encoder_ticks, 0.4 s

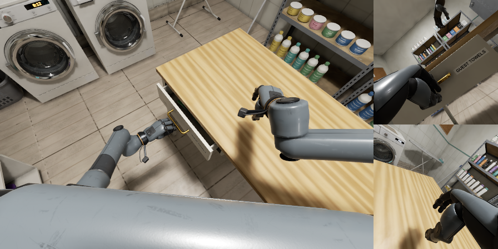R joints 58 84 -100 141 3 -69 112, 463 -199 985, 17 -2 -98, 97 -17 17, 54, tips 16 11 124, 27 82 125, 6 82 125, -16 82 121. L joints 4 10 -1 56 116 -56 -122, 494 111 703, 46 -56 -68, -45 52 -73, 3, tips 17 -37 123, 24 -57 125, 6 -57 125, -13 -57 121. Torso joints 747. Base. Head 5 62. Camera 113 6 1483, 47 4 -88, 9 -100 0
2713,3007,916,3656,2084,1267,3326,54,16,11,124,27,82,125,6,82,125,-16,82,121,2093,2167,2031,2681,3370,1409,663,3,17,-37,123,24,-57,125,6,-57,125,-13,-57,121,747,0,0,2048,2104,2752

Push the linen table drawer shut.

2713,3007,916,3653,2085,1270,3326,54,17,11,124,27,82,125,6,82,125,-16,83,121,2127,2151,2030,2647,3360,1423,659,7,17,-37,123,24,-57,125,6,-65,128,-14,-57,121,747,0,0,2048,2102,2751
